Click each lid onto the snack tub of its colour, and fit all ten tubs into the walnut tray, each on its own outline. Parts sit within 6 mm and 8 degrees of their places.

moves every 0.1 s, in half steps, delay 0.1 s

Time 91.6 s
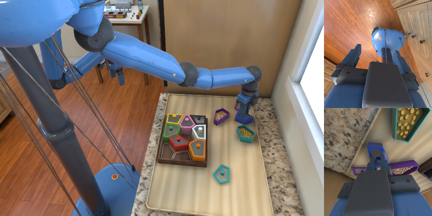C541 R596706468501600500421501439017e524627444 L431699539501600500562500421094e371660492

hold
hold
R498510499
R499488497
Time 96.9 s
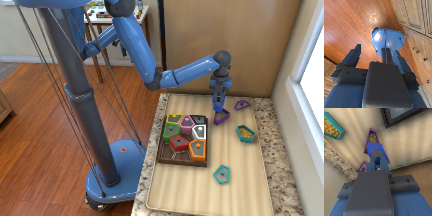C541 R560688470510599499411509545016e481661480 L440699601500600500562500421094e379660553

R426466410500550485500
R429480409499552491500
R431494410499554497500
R433500409500556500500
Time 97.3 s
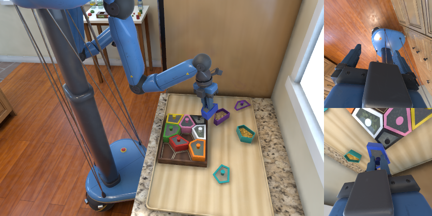C541 R544683450517598494436516576016e469663480 L440699601500600500562500422094e379660552

R434502407503558499500
R432500406503558499500
R430500405502558501500
R431500408502558501500
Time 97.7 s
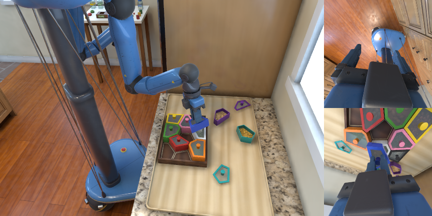C541 R530683430515598490475514596016e466663480 L440699601500600500562500421094e379660553

R436502412503554499500
R448510425504544501500
R462520444504532506500
R481524467506518507500
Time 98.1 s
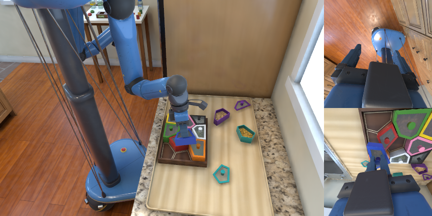C541 R519685415511599488506511599016e468663477 L440699601500600500562500421094e379660553

R495522485507508505500
R500512496503502503500
hold
hold
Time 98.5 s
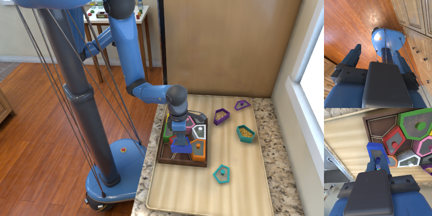C541 R518689412507599491511508599016e469662475 L440699601500600500562500421094e379660552

hold
hold
hold
R503500499
R503500499
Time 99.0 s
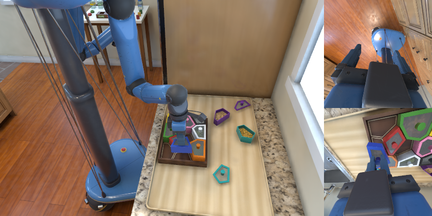C541 R517689412507599491511508599016e469662475 L440699601500600500562500421094e379660553

R503500499
hold
hold
hold
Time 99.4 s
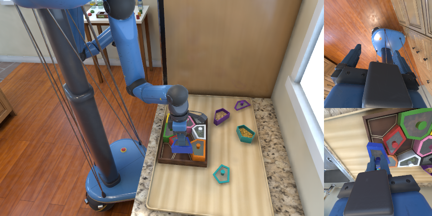C541 R518689411507599491511508599016e469662475 L440699601500600500562500421094e379660553

R499504502502500501500
R499512502505500504500
R501526498509500506500
R501536496512500509500
R501540496510500508500
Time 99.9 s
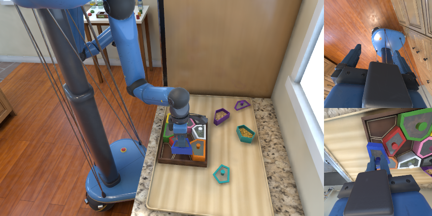C541 R518694411502600497511503599016e471662473 L440699601500600500562500421094e379660553

R501540496507500505500
R501530498
R499516502500500500510
R499508502500500500504
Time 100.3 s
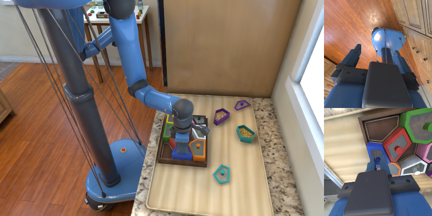C541 R518701411500600500511500599016e471662472 L440699600500600500562500421094e379660552

hold
R500500500
hold
hold
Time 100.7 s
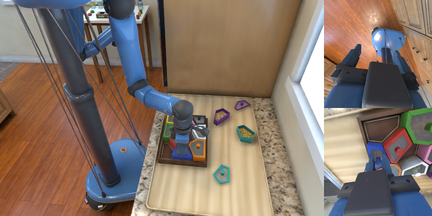C541 R518702411500600500511500599023e471662472 L440699601500600500562500421094e379660553

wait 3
R500500500
R500498500500500500513
R500492500
R500482500
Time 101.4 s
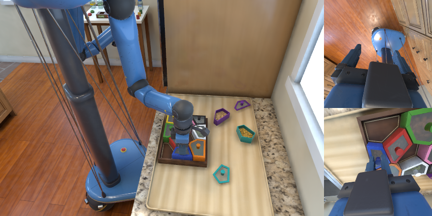C541 R518701411500600500511500599020e471662472 L440699601500600500562500421094e379660553

R500472500498500499500
R504468501497496497500
R516476515497480497500
R534488533496460499500
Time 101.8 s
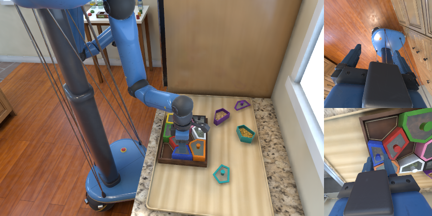C541 R519695411501600499508501600033e472662472 L440699601500600500562500421094e379660553

R557496557497434501500
R575498575499414502500
R585500584500404500500
R589500585500398500500
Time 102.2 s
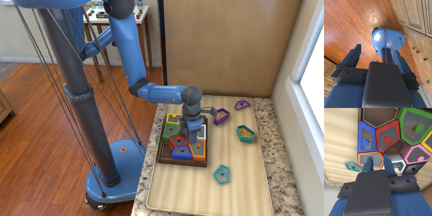C541 R535694428502600498446503584033e474662474 L440699601500600500562500421094e379660553

R589500585501398503500
R588500587501400503500
R588502587501402503500
R589506585503404503500
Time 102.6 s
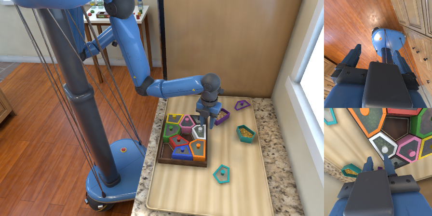C541 R552695445501600499405501532033e483661475 L440699601500600500562500421094e379660553

R591510586504404501500
R588516587503408499500
R588520587501410498500
R589522585501412498500
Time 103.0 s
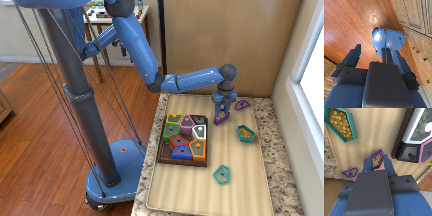C541 R574698466500600500412499453033e496657477 L440699601500600500562500421094e379660552

R591524586501412498500
R589524585501414498500
R585522584502420501500
R579518577502428501500
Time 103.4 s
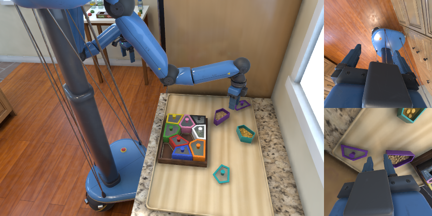C541 R590703483499600500452499413033e513648483 L440699601500600500562500421094e379660552

R559512556501446498500
R538506535501468496500
R517500516501484498500
hold
